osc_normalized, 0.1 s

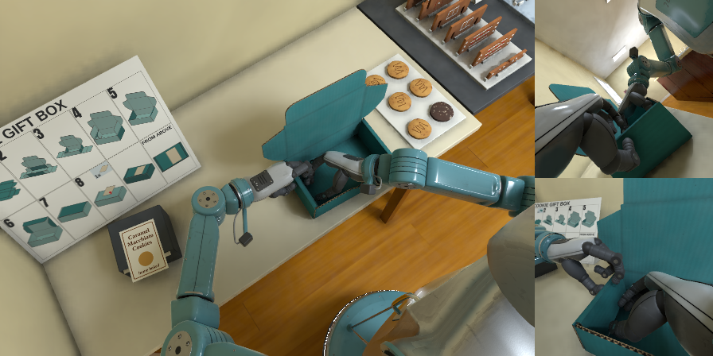R 452 54 26, 1 66 -75, 100 -2 0, 29, tips 15 25 124, 20 68 125, 4 69 125. L 475 76 58, 0 -66 -75, 0 75 -66, 14, tips 17 -26 106, 17 -67 108, 6 -44 74. Base. Camera 162 284 900, 38 -16 -91, -50 -86 -6

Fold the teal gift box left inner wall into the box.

[0.000, 0.019, -0.001, 0.000, 0.000, 0.000, 0.36, 0.000, 0.000, 0.000, 0.000, 0.000, 0.000, 0.000, 0.000, 0.000, 0.000, 0.000, 0.000, 0.000, 0.000, 0.000, 0.75, 0.000, 0.000, 0.000, 0.000, 0.000, 0.000, 0.000, 0.000, 0.000, 0.000, 0.000, 0.000]
